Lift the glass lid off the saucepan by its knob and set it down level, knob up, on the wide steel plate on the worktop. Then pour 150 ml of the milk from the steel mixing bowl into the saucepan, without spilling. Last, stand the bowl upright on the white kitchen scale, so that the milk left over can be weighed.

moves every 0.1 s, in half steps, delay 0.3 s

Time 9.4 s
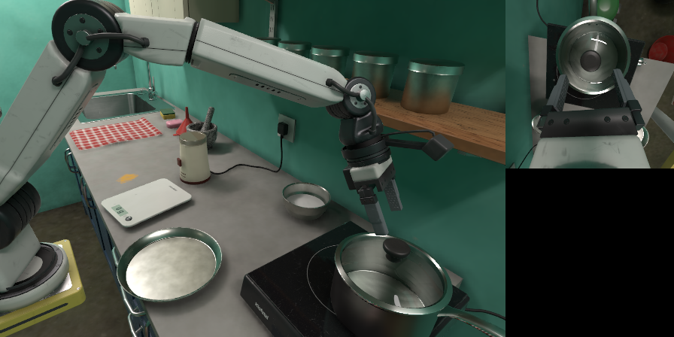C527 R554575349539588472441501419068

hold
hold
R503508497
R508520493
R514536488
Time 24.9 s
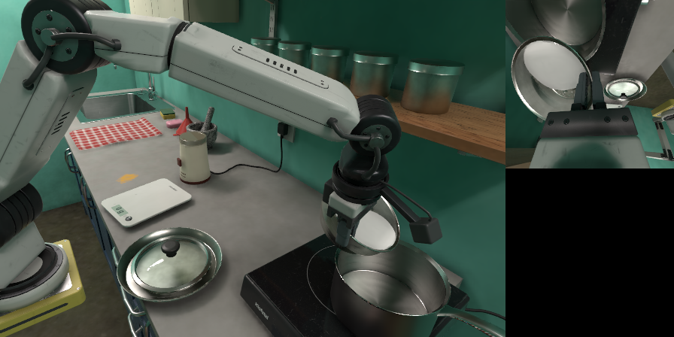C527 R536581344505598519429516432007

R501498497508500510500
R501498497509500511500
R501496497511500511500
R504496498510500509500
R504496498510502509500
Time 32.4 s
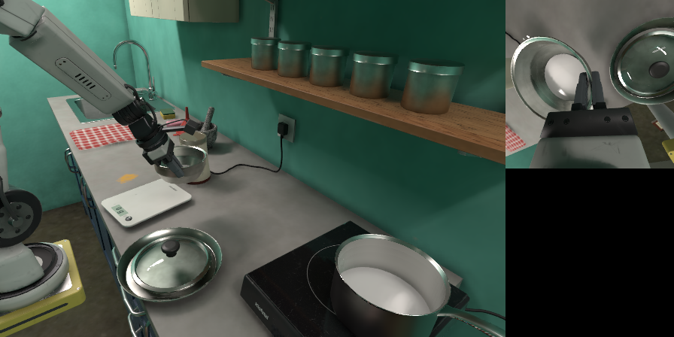C527 R454595421545587521513518402006

R437554541501484502500
R460566525
R479568513500496500500
R491554506
R496536502
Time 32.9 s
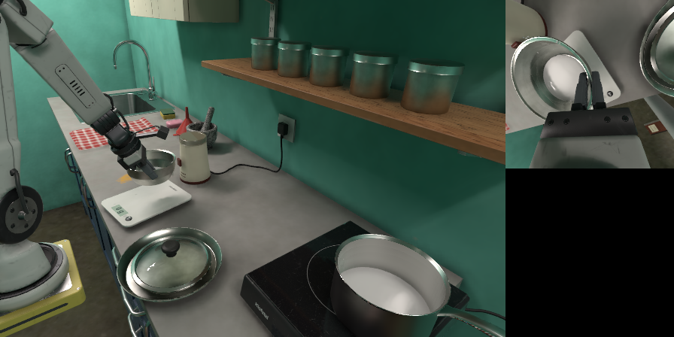C527 R434606433541587529529518406006

R500516500
hold
hold
hold
R500500500501500502500
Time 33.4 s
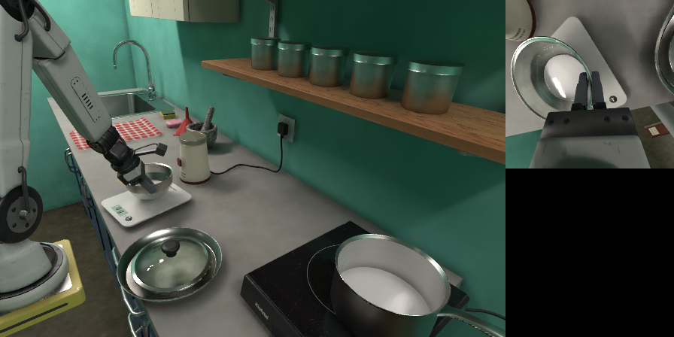C527 R432616434540587529530517406006

R500504500
R500510500
R500516500
R500522500
R500522500
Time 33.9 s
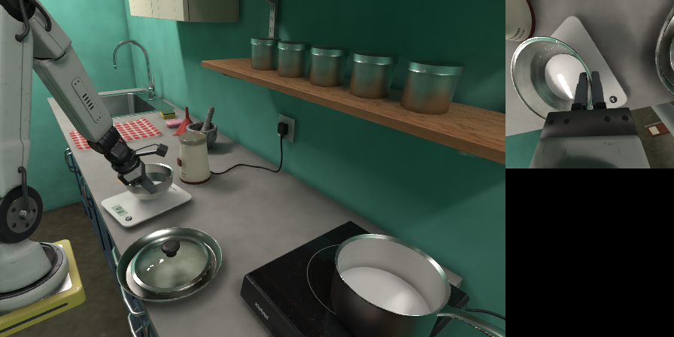C527 R432617434540587529530518406006

R501520502
R501514502
R500506500
hold
hold
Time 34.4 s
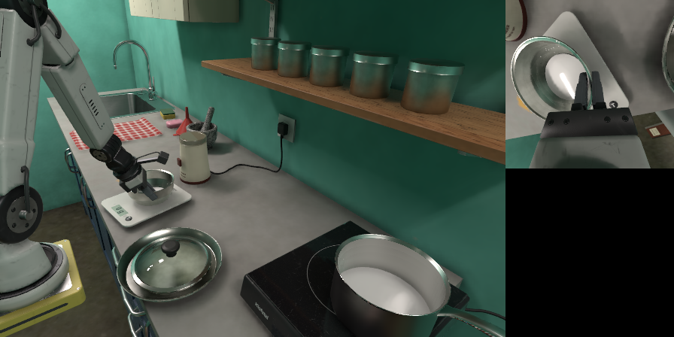C527 R432622435540587529530518406006

R499504498500500500524
hold
hold
hold
hold
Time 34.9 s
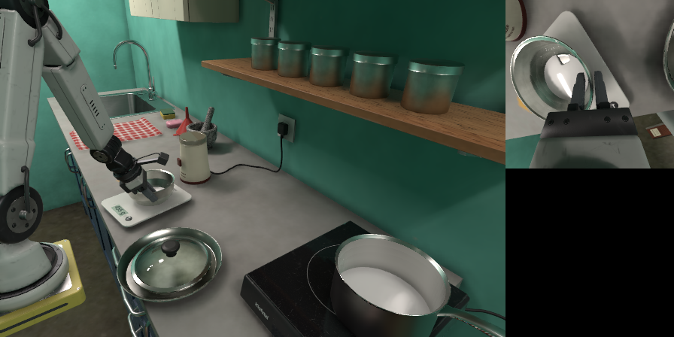C527 R432623434540587530530518406025

hold
R494484496
R485466491500500500508
R479442485
R475422482500500500524
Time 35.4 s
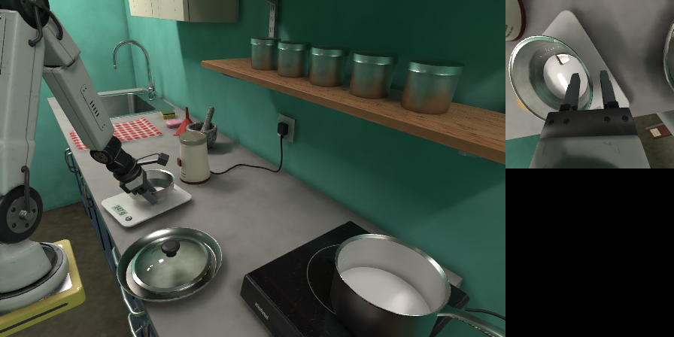C527 R432623434540587529530518406030

R475410482
R481410486498500501509
R488428492
R494450496
R497476497
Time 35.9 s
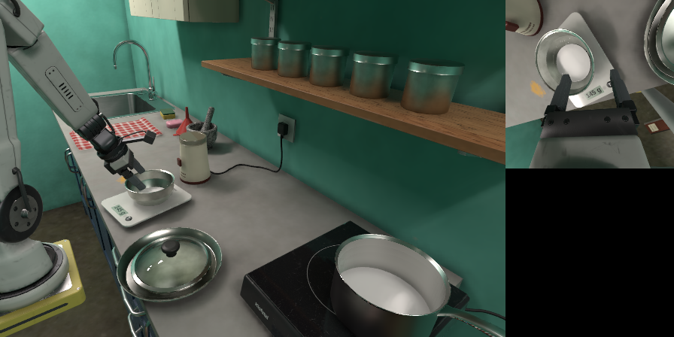C527 R426604430540587530530519406067

hold
hold
hold
hold
hold
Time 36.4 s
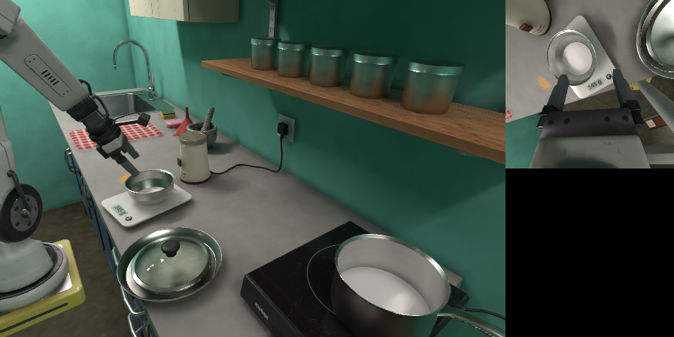C527 R425595429540587529530518406068

hold
hold
hold
hold
hold
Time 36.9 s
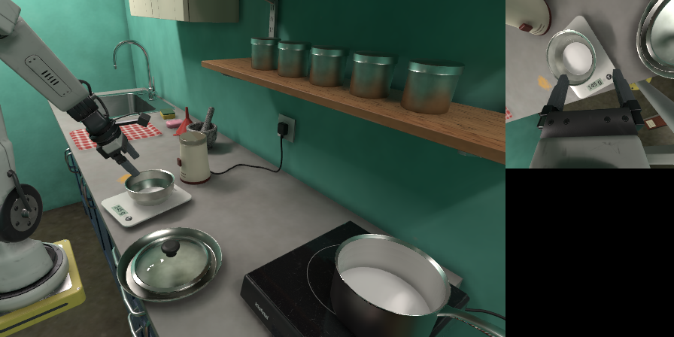C527 R425595429540587529530518406068

hold
hold
hold
hold
hold
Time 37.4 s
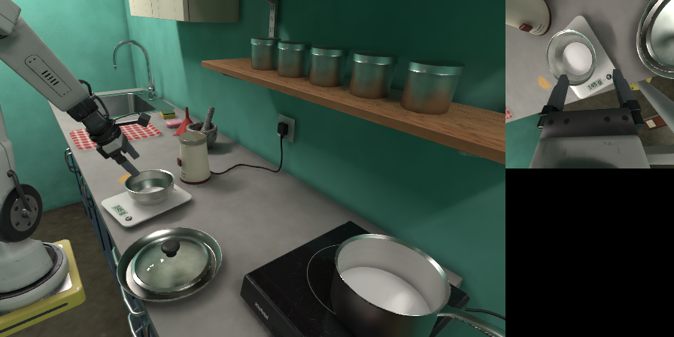C527 R425595429540587529530518406068

hold
hold
hold
hold
hold
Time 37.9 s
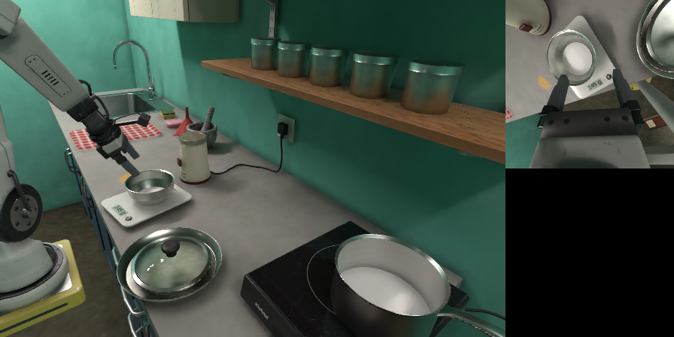C527 R425595429540587529530518406068

done
